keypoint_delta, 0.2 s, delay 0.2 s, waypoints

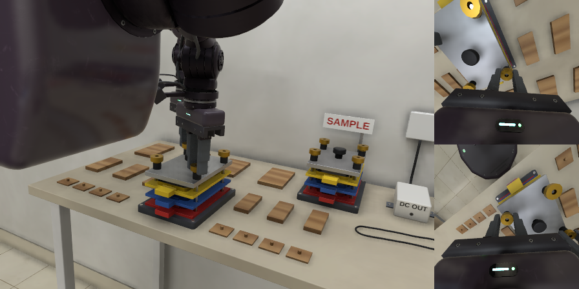R -26 233 652, 0 100 0, -55 0 84, 28. L -59 233 809, 0 100 0, -55 0 83, 25. Base. Camera 354, 2 28 96, 100 -6 0

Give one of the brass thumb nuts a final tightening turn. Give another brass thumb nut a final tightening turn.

R500500500477499521523499480 L500500500521500482477500519 B500500500
